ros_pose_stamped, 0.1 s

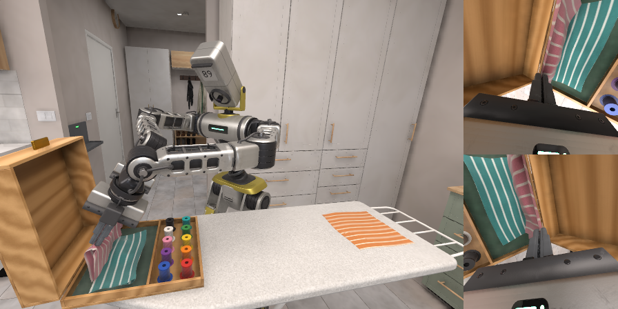R 577 48 998, 52 -18 -83, 68 -51 53, 2. L 663 161 998, 38 -38 -84, -67 51 -53, 2. Base. Camera 784 649 1310, -74 -62 -26, -65 76 2
right_pose: {position: {x: 0.5771, y: 0.0477, z: 0.9985}, orientation: {x: 0.845, y: 0.451, z: 0.197, w: 0.209}}
right_gripper: {position: 0.0018}
left_pose: {position: {x: 0.6626, y: 0.1610, z: 0.9978}, orientation: {x: -0.419, y: 0.864, z: -0.264, w: 0.093}}
left_gripper: {position: 0.0017}
base: {forward: 0.0000, left: 0.0000, turn_left: 0.000}

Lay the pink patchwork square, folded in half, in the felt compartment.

right_pose: {position: {x: 0.5806, y: 0.0443, z: 0.9924}, orientation: {x: 0.843, y: 0.452, z: 0.197, w: 0.216}}
right_gripper: {position: 0.0000}
left_pose: {position: {x: 0.6667, y: 0.1597, z: 0.9927}, orientation: {x: -0.421, y: 0.861, z: -0.270, w: 0.096}}
left_gripper: {position: 0.0000}
